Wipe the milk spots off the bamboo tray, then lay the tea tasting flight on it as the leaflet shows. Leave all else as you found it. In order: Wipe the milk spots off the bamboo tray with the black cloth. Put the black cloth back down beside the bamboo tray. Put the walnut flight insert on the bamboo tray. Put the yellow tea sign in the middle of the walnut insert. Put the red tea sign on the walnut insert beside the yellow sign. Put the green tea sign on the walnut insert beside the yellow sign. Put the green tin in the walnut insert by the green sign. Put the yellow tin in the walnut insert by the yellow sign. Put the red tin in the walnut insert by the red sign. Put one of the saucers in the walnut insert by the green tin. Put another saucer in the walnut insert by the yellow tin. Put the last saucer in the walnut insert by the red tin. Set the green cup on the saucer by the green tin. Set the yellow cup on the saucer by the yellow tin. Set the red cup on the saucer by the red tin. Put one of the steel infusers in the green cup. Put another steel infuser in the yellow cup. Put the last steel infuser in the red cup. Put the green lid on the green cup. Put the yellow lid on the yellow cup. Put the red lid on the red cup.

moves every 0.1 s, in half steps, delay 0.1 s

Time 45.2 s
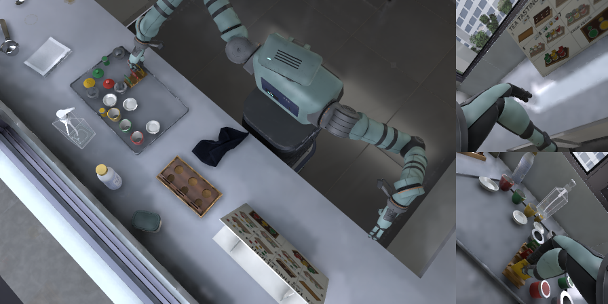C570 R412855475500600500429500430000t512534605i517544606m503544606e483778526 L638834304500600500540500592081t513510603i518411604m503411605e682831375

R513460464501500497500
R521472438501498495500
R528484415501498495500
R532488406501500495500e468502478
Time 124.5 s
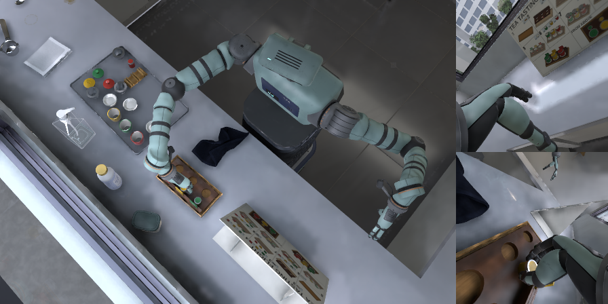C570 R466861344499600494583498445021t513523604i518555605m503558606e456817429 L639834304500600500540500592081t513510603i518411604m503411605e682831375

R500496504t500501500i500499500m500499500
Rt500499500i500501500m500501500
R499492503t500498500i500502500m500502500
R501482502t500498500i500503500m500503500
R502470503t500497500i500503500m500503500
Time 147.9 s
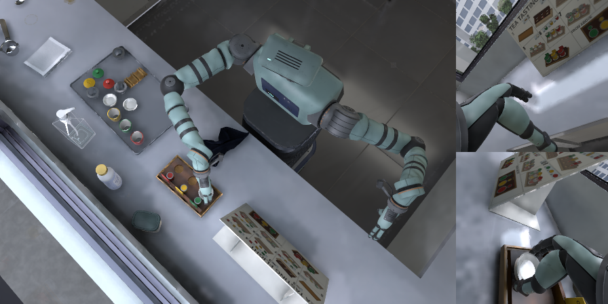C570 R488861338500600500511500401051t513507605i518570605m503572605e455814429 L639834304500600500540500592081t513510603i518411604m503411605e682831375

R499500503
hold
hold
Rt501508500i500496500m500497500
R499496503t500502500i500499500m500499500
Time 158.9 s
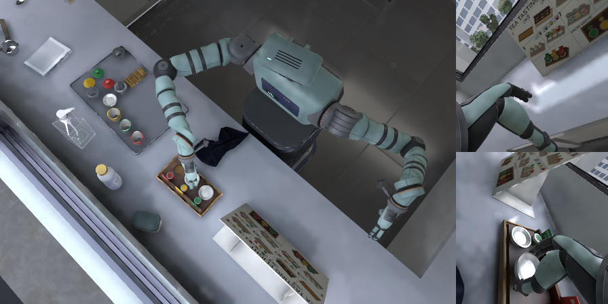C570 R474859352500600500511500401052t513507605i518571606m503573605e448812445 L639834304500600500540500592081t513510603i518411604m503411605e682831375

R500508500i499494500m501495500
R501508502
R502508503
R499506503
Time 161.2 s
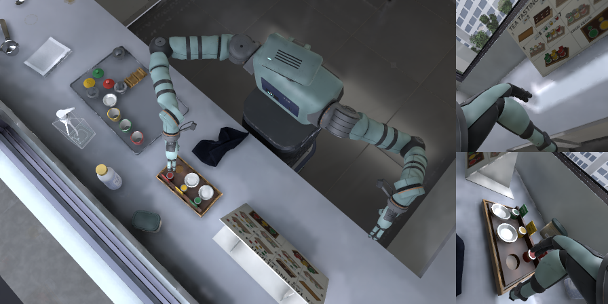C570 R454851371500600500481500402072t513497605i518581606m503581606e444804467 L639834304500600500540500592081t513510603i518411604m503411605e682831375

R426498575500530500500
R428498574500532500500
R428498574501532502500
R429498576503532501500
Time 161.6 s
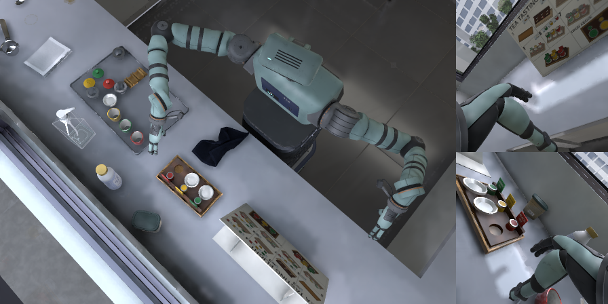C570 R440851385500600499462500408072t513497605i518581606m503581606e446801483 L639834304500600500540500592081t513510603i518411604m503411605e682831375

R429498576502532499500
R426496575500532500500
R426496575501532502500
R428498574501530502500
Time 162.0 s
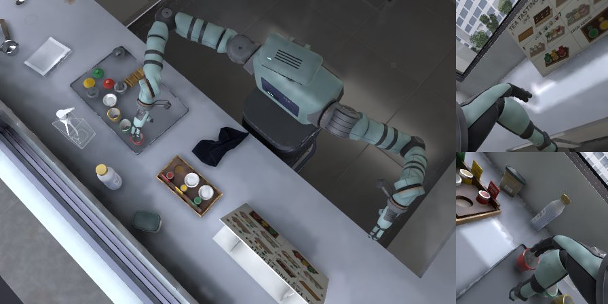C570 R422851403501600500438500422072t513497605i518581606m503581606e450798495 L639834304500600500540500592081t513510603i518411604m503411605e682831375

R428498574500530500500
R430496573500532500500
R430498573501532502500
R428498574501532502500
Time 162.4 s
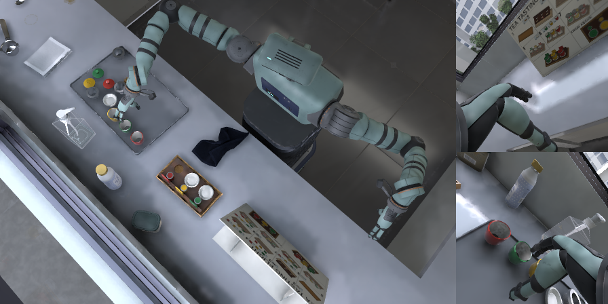C570 R408851418501600500423500436072t513497605i518581606m503581606e453795502 L639834304500600500540500592081t513510603i518411604m503411605e682831375

R428498574501532502500
R431496572501530502500
R440496562501526502500
R449496552500522500500e500496496
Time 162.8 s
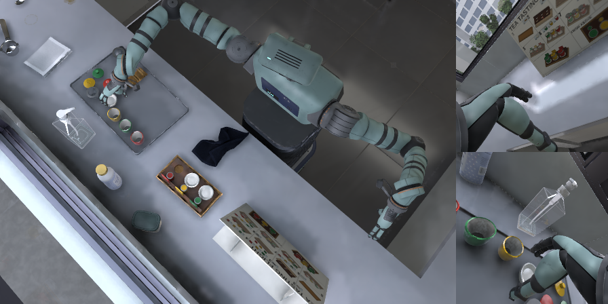C570 R392851433500600500410500456072t513497605i518581606m503581606e455795504 L639834304500600500540500592081t513510603i518411604m503411605e682831375

R466498537500516500500
R478496522501510502500
R491496512
hold
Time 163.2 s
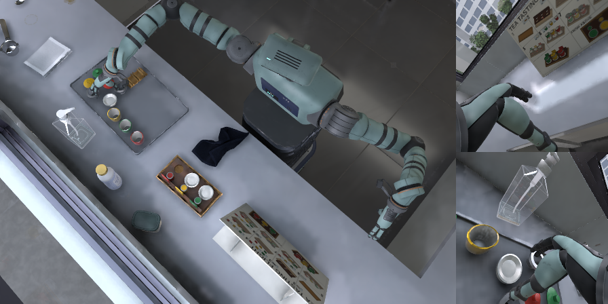C570 R381851444501600500404501471072t513497605i518581606m503581606e455794504 L638834304500600500540500592081t513510603i518411604m503411605e682831375

hold
hold
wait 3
R503496498
hold
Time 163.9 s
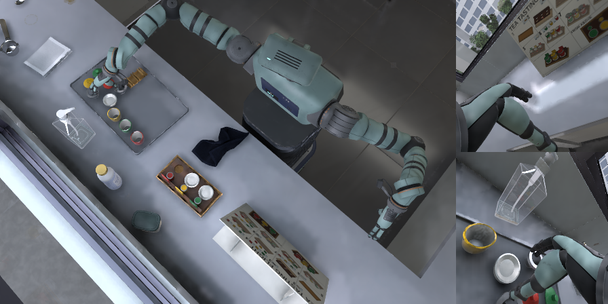C570 R381851444500600500404500471072t513497605i518581606m503581606e455794504 L639834304500600500540500592081t513510603i518411604m503411605e682831375

hold
hold
R501506495
R502518487
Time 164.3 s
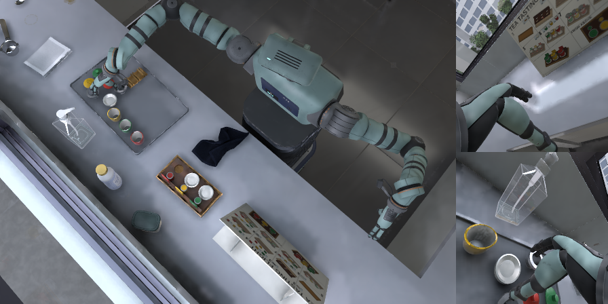C570 R381851444500600500404500471072t513497605i518581606m503581606e455794504 L639834304500600500540500592081t513510603i518411604m503411605e682831375

R503530482498502501500
R502536480
R502538487
R501534495t500502500i500499500m500498500
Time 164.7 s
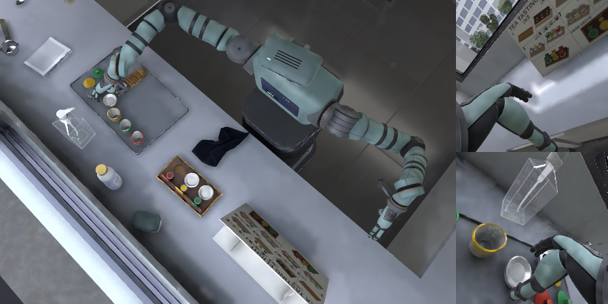C570 R381858439500600500404500472072t513497605i518581606m503581606e453797501 L639834304500600500540500592081t513510603i518411604m503411605e682831375

R502526499t500505500i500496500m500496500
R503516501m500496500
R501506502
Rt500503500
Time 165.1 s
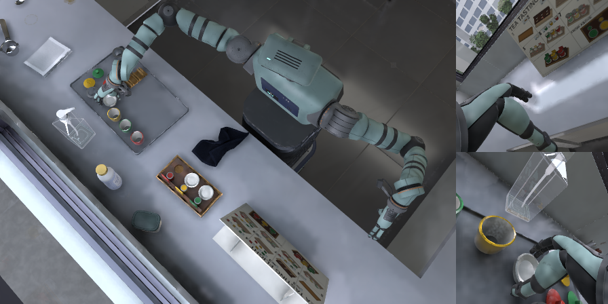C570 R382864439500600500404500472064t513501605i518578606m503578606e452799500 L639834304500600500540500592081t513510603i518411604m503411605e682831375

Rt500501500
Rt500503500i500499500m500499500
Rt500507500i500496500m500497499
Rt500504500i500497500m500495500
Rt500499500i500492500m500491500
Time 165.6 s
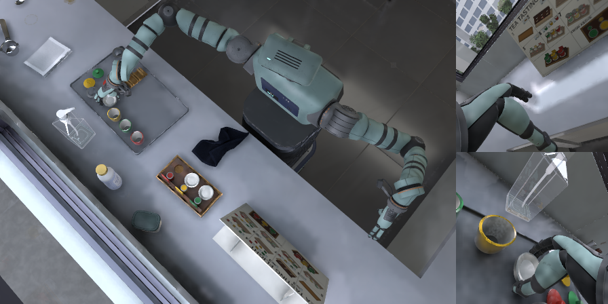C570 R381864439500600500404500472057t513506605i518575606m503576605e451799500 L639834304500600500540500592081t513510603i518411604m503411605e682831375

Ri500491500m500495500
Rt500504500i500501500m500501500
Rt500511500i500501500m500503500
Rt501516499i500501500m500499500
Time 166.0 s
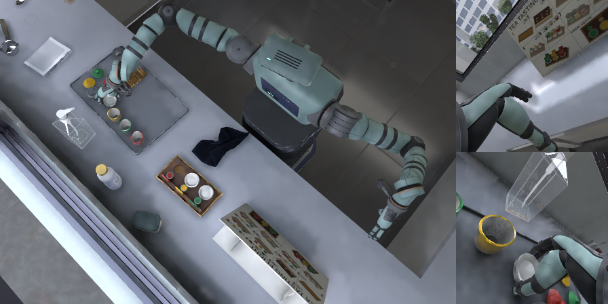C570 R381864439500600500404500472054t513505605i518571606m503572605e451799500 L639834304500600500540500592081t513510603i518411604m503411605e682831375

Rt500511500i500496500
Rt500509499i500493499m500493499
Rt500509499i500492499m500492499
hold
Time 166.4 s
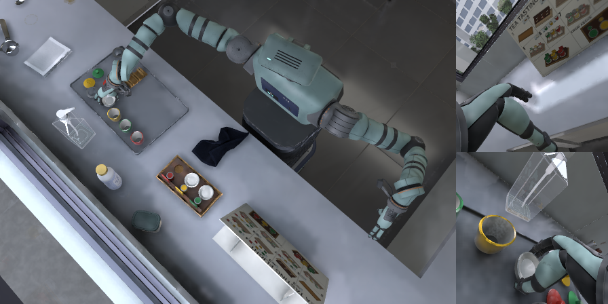C570 R381864439500600500404500472052t513509605i518572605m503574605e451799500 L639834304500600500540500592081t513510603i518411604m503411605e682831375

Ri499494500m500494499
R503494501
R503480501
R504464500
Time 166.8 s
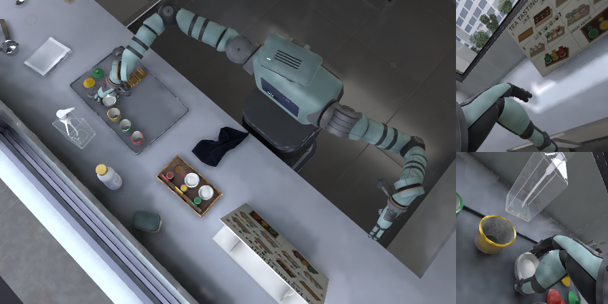C570 R382863439500600500404500472051t513508604i517571605m503572605e452799500 L639834304500600500540500592081t513510603i518411604m503411605e682831375

R518444487
R533432470500502500500
R549442454502504499500
R564458440500504500500
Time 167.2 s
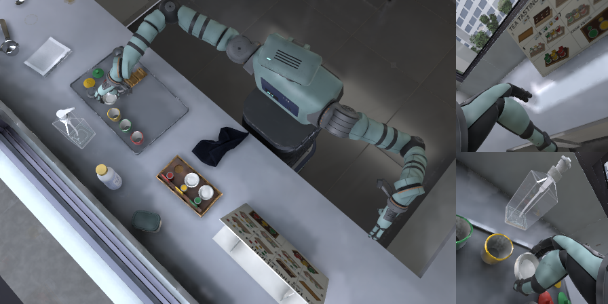C570 R386852434500600500404500473051t513508604i517571605m503572605e453796501 L639833304500600500540500592081t513510603i518411604m503411605e682831375

R572476433500504500500
R575488431500504500500
R576494428500504500500
R576498428501504497500
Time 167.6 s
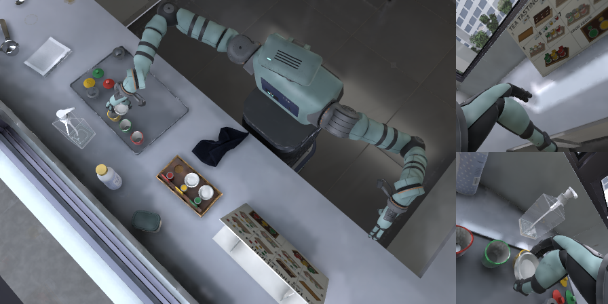C570 R400848422499600500403499476051t513508604i517571605m503572605e451795497 L639834304500600500540500592081t513510603i518411604m503411605e682831375

R575498431501504497500e478506445
R575498431500504500500e483500440
R577498430500504500500
R575498431500506500500
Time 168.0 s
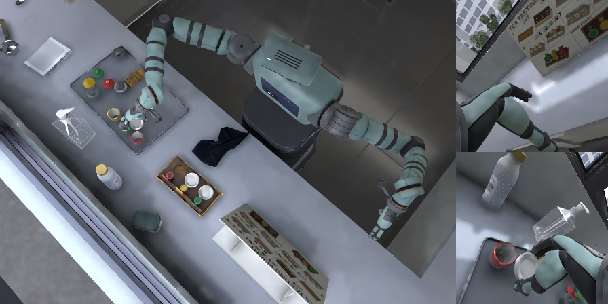C570 R416848406500600500402500479051t513508604i517571605m503572605e447796486 L639834304500600500540500592081t513510603i518411604m503411605e682831375

R575498431
R575496431499504498500
R575496431499504498500
R575498431500504500500
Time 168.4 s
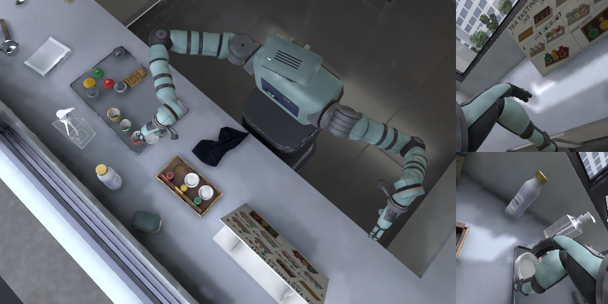C570 R435848388500600500401500483051t513508604i517571605m503572605e445797469 L639834304500600500540500592081t513510603i518411604m503411605e682831375

R575498431500504500500
R573498432499504498500
R571506436500504500500
R565516442500504500500
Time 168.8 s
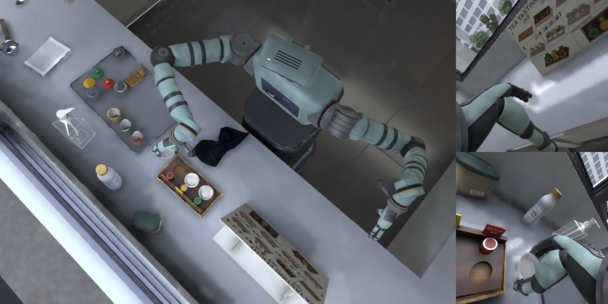C570 R451849372500600500401500486051t513508604i517571605m503572605e448796448 L639834304500600500540500592081t513510603i518411604m503411605e682831375

R550528456
R533536473t499511499i500495500m501495500
R514532489
R504522500
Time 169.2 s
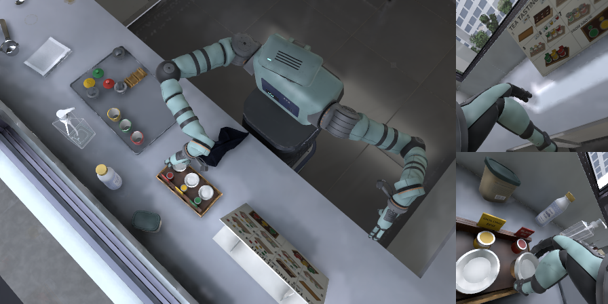C570 R461856363500600501401500488051t513508604i517571605m503573605e453798434 L639834304500600500540500592081t513510603i518411604m503411605e682831375

R501510502
hold
R499498503500502500500
hold
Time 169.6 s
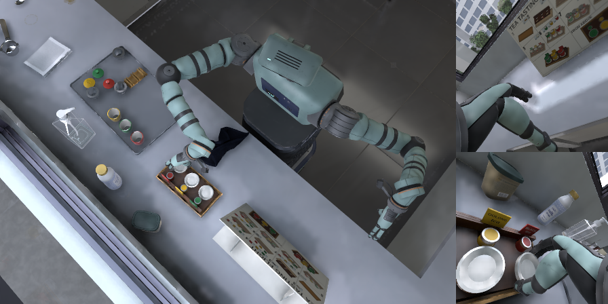C570 R461858363500600501401500488051t512508604i518571605m504573605e453800433 L639834304500600500540500592081t513510603i518411604m503411605e682831375

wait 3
R500496504
R499496505t501511499m500494499
hold
hold
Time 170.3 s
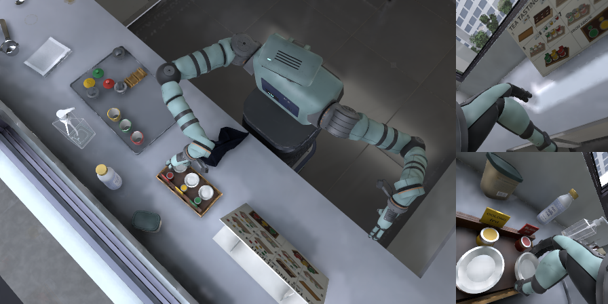C570 R461858363500600501401500489051t512508604i518571605m504573605e453800433 L639834304500600500540500592081t513510603i518411604m503411605e682831375

hold
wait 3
R498498501
R496500498
R493502497
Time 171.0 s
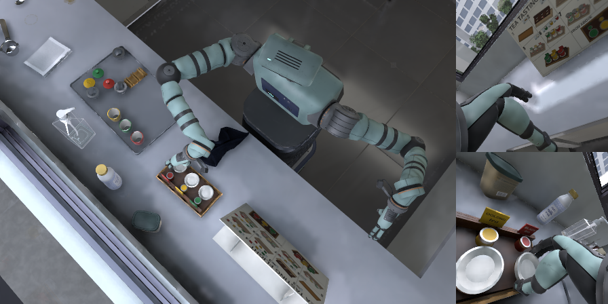C570 R460858363500600501401500489051t512508604i518571605m503573605e453800433 L639834304500600500540500592081t513510603i518411604m503411605e682831375

R493502497
R495504499498500501500
R497506499
R499508503
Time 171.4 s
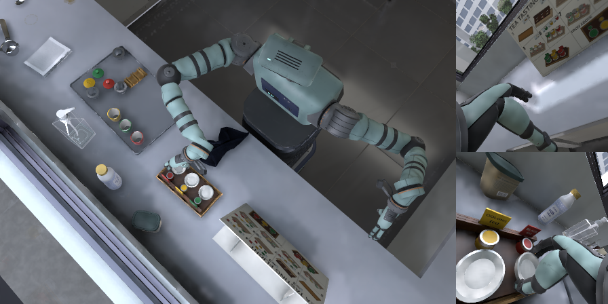C570 R459859362500600501401500489051t512508604i518571605m503573605e453801433 L639834304500600500540500592081t513510603i518411604m503411605e682831375

R499508503
R499508503
Rt502511499
hold
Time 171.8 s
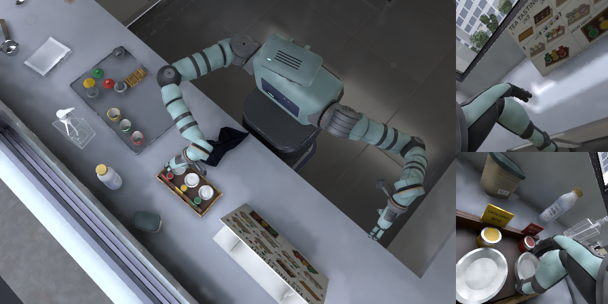C570 R459862362500600500401500488051t512508604i518571605m503573605e453803432 L639834304500600500540500592081t513510603i518411604m503411605e682831375

hold
Rt500506500i500497500m500497500
Rt499501500i500499500m500499500
R501496502t499499500i500501500m500501500
R501492502t499499500i500502500m500502500
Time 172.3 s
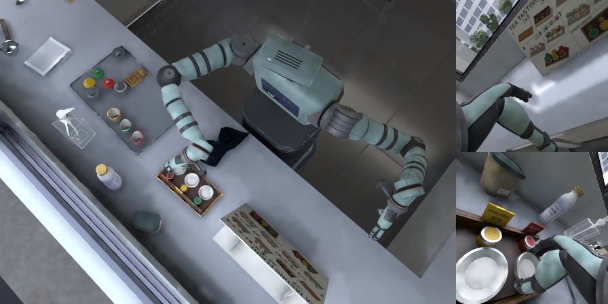C570 R459862362500600500401500488052t514507604i518571605m503573605e453803432 L639834304500600500540500592081t513510603i518411604m503411605e682831375

R499482503t500498500i500503500m500503500
R500472504t500497500i500503500m500503500
R497464507t500493500i500506500m500506500
R488464512500498500500m500504500
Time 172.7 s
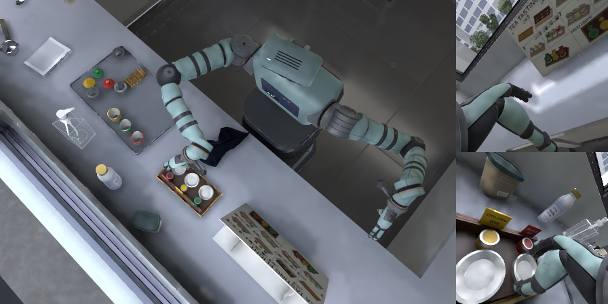C570 R459860362500600500401500488056t513506604i518573605m503575605e453801433 L639834304500600500540500592081t513510603i518411604m503411605e682831375

R468472529500494500500m500502500
R446478547500492500500t500499500
R431484560500488500500
R426486566500486500500t500502500i500499500m500498500
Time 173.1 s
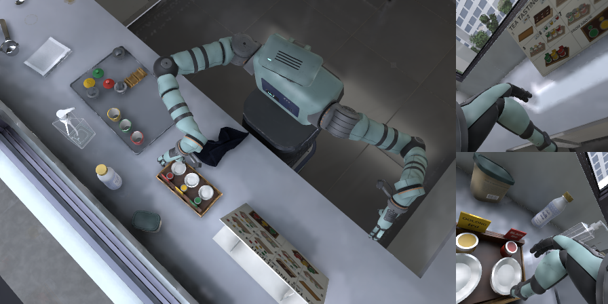C570 R452853367500600500401500485067t513499604i518579606m503579605e450798441 L639834304500600500540500592081t513510603i518411604m503411605e682831375

R422488568500488500500t500505500i500498500
R422488568500488500500t500501500i500499500
R422488568500486500500
R422488568500486500500
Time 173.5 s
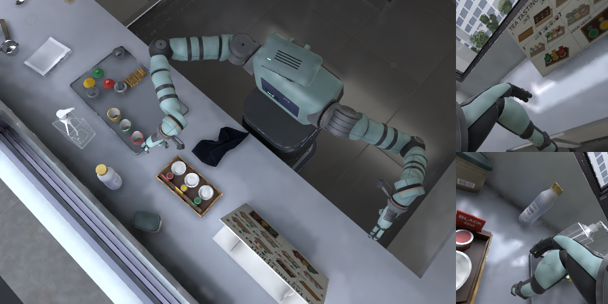C570 R435851382500600500403500475063t513502604i518577606m503578605e445799462 L639834304500600500540500592081t513510603i518411604m503411605e682831375

R422486568500488500500
R421486567500488500500
R421488567500486500500
R426488566500486500500
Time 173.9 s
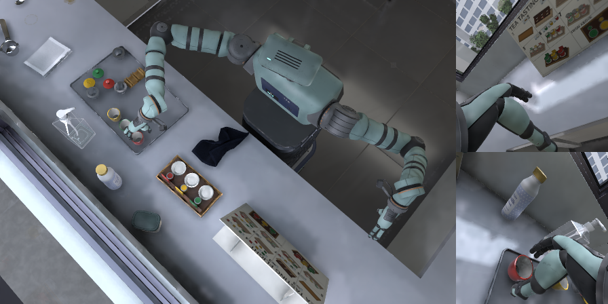C570 R418849396500600500406500465064t513501604i518578606m503578605e446799480 L639834304500600500540500592081t513510603i518411604m503411605e682831375

R435488558500490500500
R446490547500492500500
R462492534499494503500
R477494523499496503500
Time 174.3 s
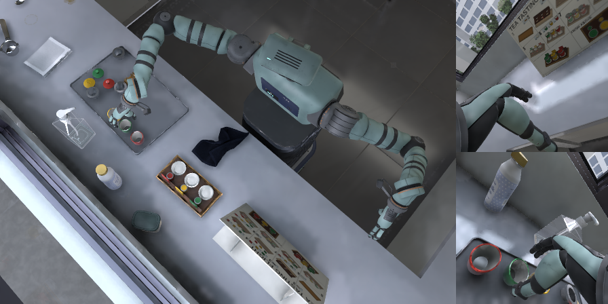C570 R405847407501600500409501458064t513501604i518578606m503578605e448798490 L639834304500600500540500592081t513510603i518411604m503411605e682831375

R490494511
hold
R501498502500500500500
hold
hold
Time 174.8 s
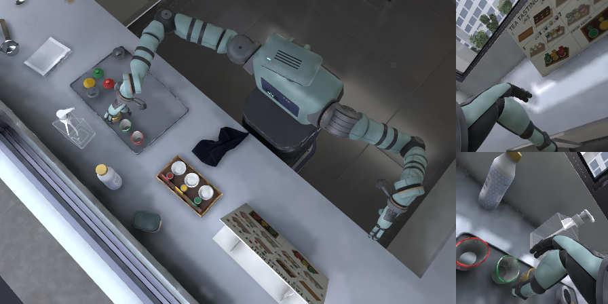C570 R400846411500600500411500455064t513501604i518578606m503578605e449798492 L639834304500600500540500592081t513510603i518411604m503411605e682831375

hold
hold
R503496501
R503498498
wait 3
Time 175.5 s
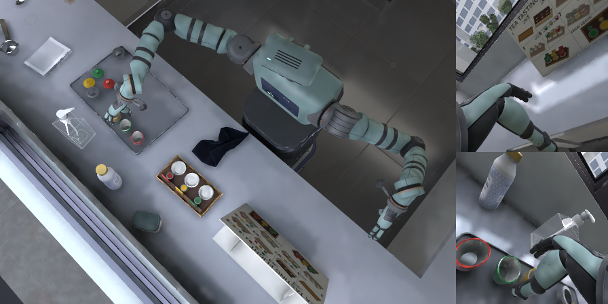C570 R400847411500600500411500455064t513501604i518578606m503578605e448798491 L639834304500600500540500592081t513510603i518411604m503411605e682831375

R506504494
R511514487
R510524482
R510532482
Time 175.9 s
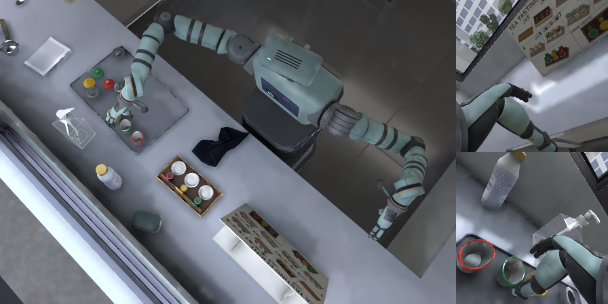C570 R402849409500600500411500455064t513501604i518578606m503578605e448799490 L639834304500600500540500592081t513510603i518411604m503411605e682831375

R508536490
R503534498t500503500i500498500m500497500
R501528502t500505500i500496500m500495500
R501518502i500496500
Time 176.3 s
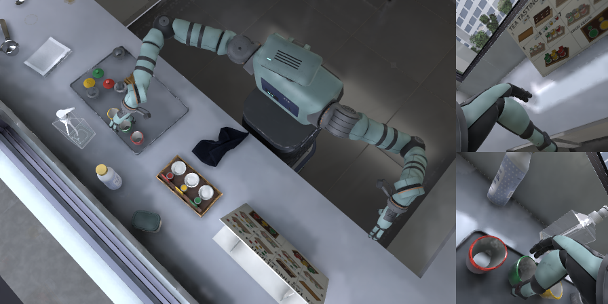C570 R403856406500600500411500455063t513501604i518577606m503577605e447802488 L639834304500600500540500592081t513510603i518411604m503411605e682831375

R501508502t500501500i500501500m501500500
Rt500505500i500497500m500498500
Rt500501500i500498500m500499500
Rt500503500i500498500
Rt500507500i500496500m500497500
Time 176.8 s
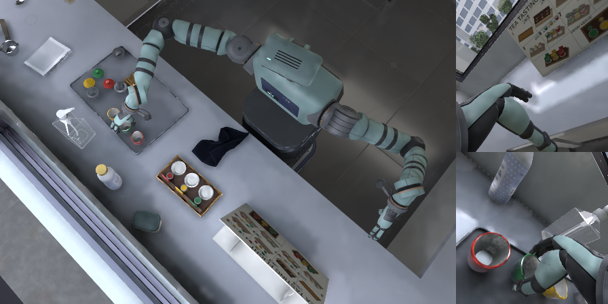C570 R403859406500600500411500455053t513507604i518573606m503573605e447803488 L639834304500600500540500592081t513510603i518411604m503411605e682831375

Rt500505500i500496500m500495500
Rt499500500i500491500m500490500
Rt500501500i500500499m500500499
Rt500506500i500499500m500501500
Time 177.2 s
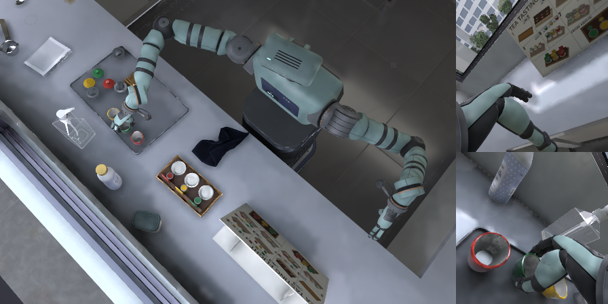C570 R403859406500600500411500455046t513510605i518568606m503569606e447803488 L639834304500600500540500592081t513510603i518411604m503411605e682831375

Rt501513499i500499500m500502500
Ri500496500m500498500
Rt500511498i500493499m500493499
Ri500492499
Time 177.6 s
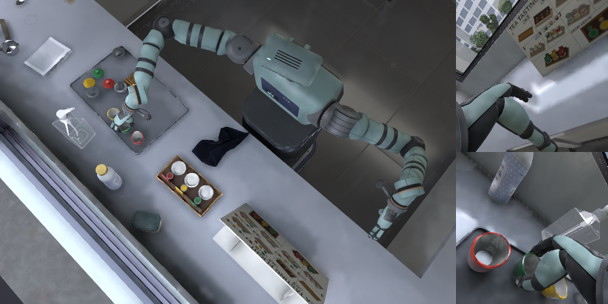C570 R403859406500600500411500455043t514514605i518568605m503571606e447803488 L639834304500600500540500592081t513510603i518411604m503411605e682831375

Rm500492499
Rm500494499
hold
R502494503
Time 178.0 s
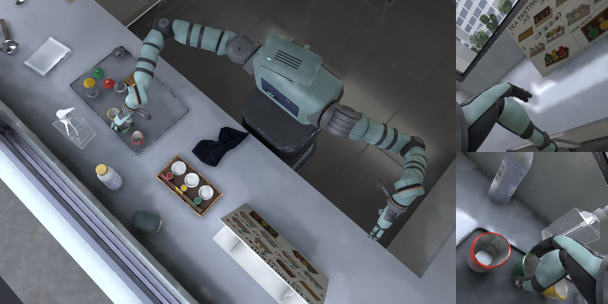C570 R403859406500600500411500455043t513513604i518567605m503569605e447803488 L639834304500600500540500592081t513510603i518411604m503411605e682831375

R501482502
R504464500
R514444492
R527428479
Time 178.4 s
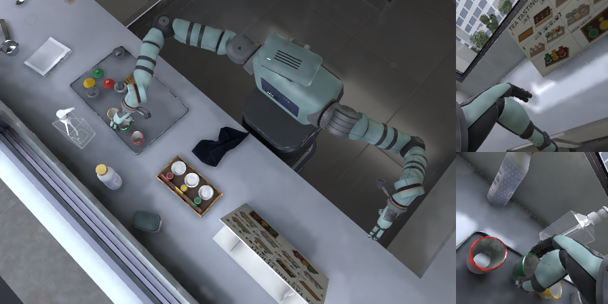C570 R403854406500600500411500455043t513513604i518567605m503569605e447802488 L639834304500600500540500592081t513510603i518411604m503411605e682831375

R546434465
R564448452
R571466443
R576480440e493488446
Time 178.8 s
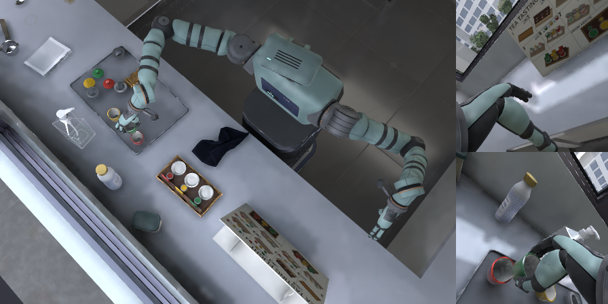C570 R412843399499600500411499455043t513513604i518567605m503569605e446798484 L639834304500600500540500592081t513510603i518411604m503411605e682831375

R578492439
R579498438499498498500
R579500438
R579500441
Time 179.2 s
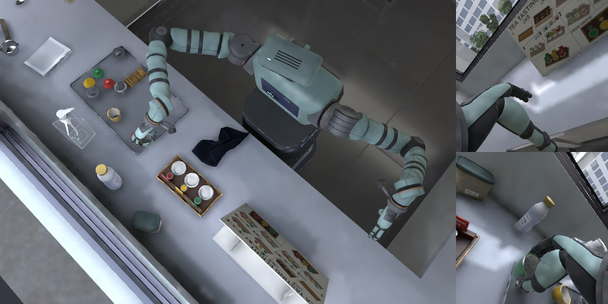C570 R429841385500600500411500455043t513513604i518567605m503569605e445797471 L639834304500600500540500592081t513510603i518411604m503411605e682831375

R578500439
R578502439
R578502439
R579502441
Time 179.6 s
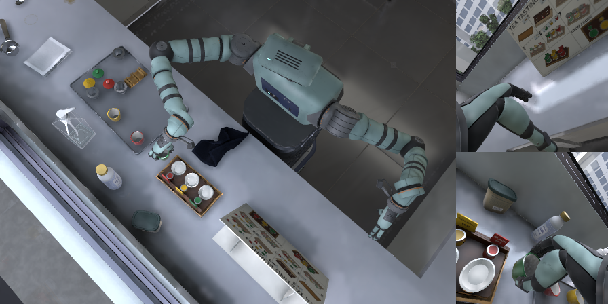C570 R448842369500600500411500455043t513513604i518567605m503569605e446796454 L639834304500600500540500592081t513510603i518411604m503411605e682831375

R579500441
R579500441
R579502441499500498500
R576502440
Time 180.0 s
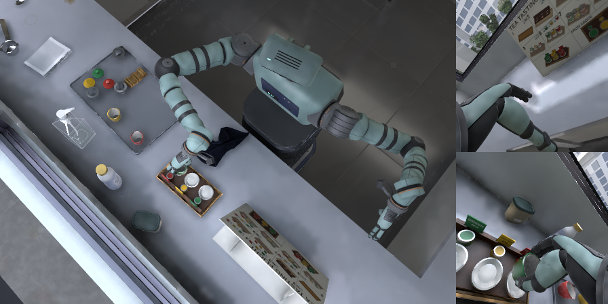C570 R464843357500600500411500455043t513513604i518567605m503569605e453795436 L639834304500600500540500592081t513510603i518411604m503411605e682831375

R578502439
R573504444
R562514455
R546524468
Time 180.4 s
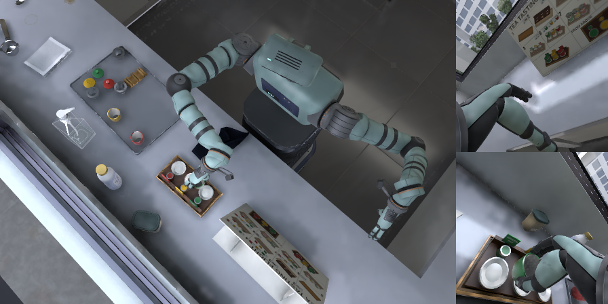C570 R482845342501600500411501455043t513513604i518567605m503569605e464794419 L639834304500600500540500592081t513510603i518411604m503411605e682831375

R526526482
R510520497
R501510502
hold
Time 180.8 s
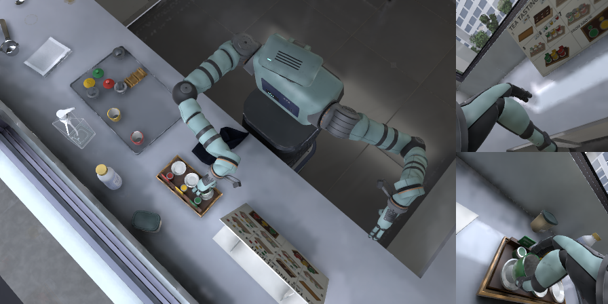C570 R487850338501600500411501455043t513513604i518567605m503569605e469797413 L639834304500600500540500592081t513510603i518411604m503411605e682831375

hold
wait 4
R500496504
R499496505
hold
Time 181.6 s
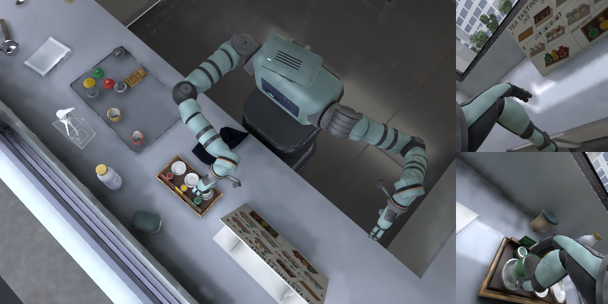C570 R487850338501600500411501455043t513513604i518567605m503569605e469798413 L639834304500600500540500592081t513510603i518411604m503411605e682831375

hold
R499496503
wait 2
R501500502501500502500
R502504499
